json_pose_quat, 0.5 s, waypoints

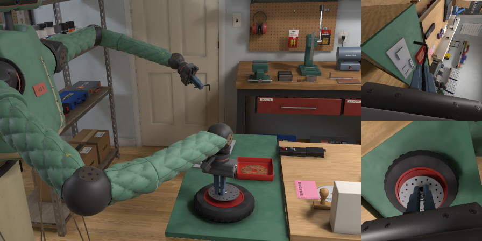R 807 -174 83, 0 0 -100, -94 35 0, 9. L 717 531 252, 63 -61 -48, 29 -40 87, 4. Base. Camera 798 -1341 809, -9 93 -37, 100 9 -4
{"right": {"position": [0.807, -0.174, 0.083], "rotation": [0.001, -0.570, 0.822, 0.000], "gripper": 0.009}, "left": {"position": [0.717, 0.531, 0.252], "rotation": [0.458, 0.806, 0.303, 0.220], "gripper": 0.004}, "base": [0.000, 0.000, 0.000]}

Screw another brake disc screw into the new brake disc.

{"right": {"position": [0.808, -0.173, 0.084], "rotation": [0.004, -0.570, 0.821, 0.000], "gripper": 0.024}, "left": {"gripper": 0.000}}
